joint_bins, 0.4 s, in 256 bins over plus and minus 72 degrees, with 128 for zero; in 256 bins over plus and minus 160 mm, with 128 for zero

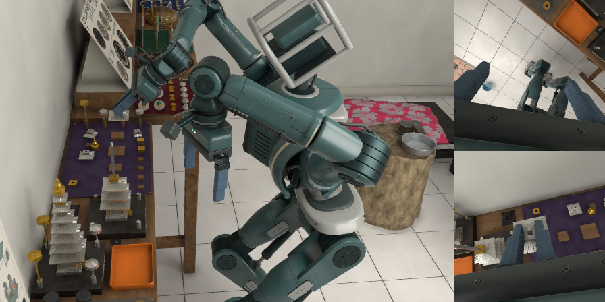R joints 137 22 -109 108 -95 72 87, 501 -49 258, 71 -1 -70, -1 -100 0, 17. L joints 3 127 27 97 -49 109 -136, 323 382 337, 2 3 -100, 37 -93 -2, 110. Torso joints 266. Base. Camera 423 1172 923, -15 -82 -55, -99 14 6

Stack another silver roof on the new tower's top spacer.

125 99 134 99 135 132 128 0 128 128 128 128 128 128 128 255 128 128 128 128
